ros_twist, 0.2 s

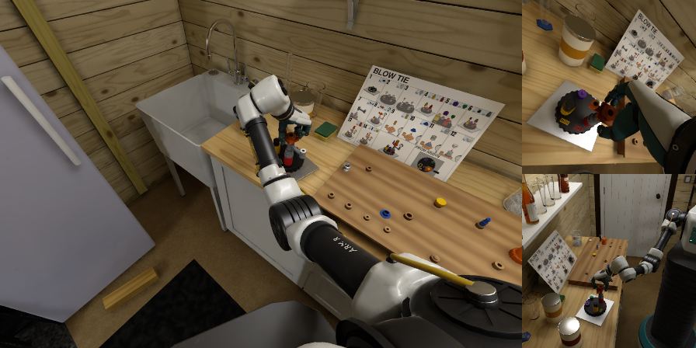R 583 -335 1065, 2 0 -100, 24 -97 0, 50, tips 15 14 124, 24 79 126, 7 79 125, -10 41 63, -22 39 58. Base. Head -21 48. Camera 66 -32 1548, 62 -24 -75, -36 -93 0

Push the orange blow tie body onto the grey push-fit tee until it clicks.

twist: {linear: {x: 0.000, y: 0.001, z: 0.022}, angular: {x: 0.00, y: 0.00, z: 0.00}}
gripper: {position: 0.050}
thumb: {thumb_x: 0.000, thumb_y: 0.000, thumb_z: 0.000}
index: {index_x: 0.000, index_y: 0.000, index_z: 0.000}
middle: {middle_x: 0.000, middle_y: 0.000, middle_z: 0.000}
ring: {ring_x: 0.000, ring_y: 0.000, ring_z: 0.006}
little: {little_x: 0.000, little_y: 0.000, little_z: 0.000}
cmd_vel: {linear: {x: 0.000, y: 0.000}, angular: {z: 0.00}}
head: {pan: 0.00, tilt: 0.00}
